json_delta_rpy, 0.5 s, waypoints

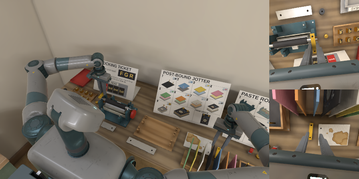R 550 -458 60, -17 4 -98, 10 99 2, 38. L 562 306 135, -1 1 -100, 0 100 1, 15. Base. Camera -123 -306 992, 64 35 -68, 46 -89 -2

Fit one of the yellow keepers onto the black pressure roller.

{"right": {"position": {"x": 1.0, "y": -14.4, "z": -2.3}, "rotation": {"roll": -0.4, "pitch": 0.2, "yaw": 2.1}}, "left": {"position": {"x": 0.1, "y": -0.1, "z": 0.2}, "grip": 0.07}}
